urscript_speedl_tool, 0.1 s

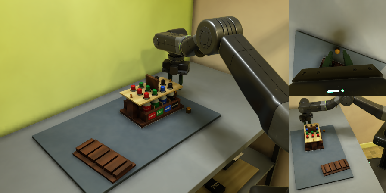R 129 565 1118, 0 100 0, 94 0 -35, 33. Base. Camera 621, -1 48 88, 100 2 0

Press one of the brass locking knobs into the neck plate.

speedl(in_tool([0.003, -0.003, 0.071, 0.00, 0.00, 0.00]), a=5)
rq_move(179)
set_base([0.000, 0.000, 0.00])
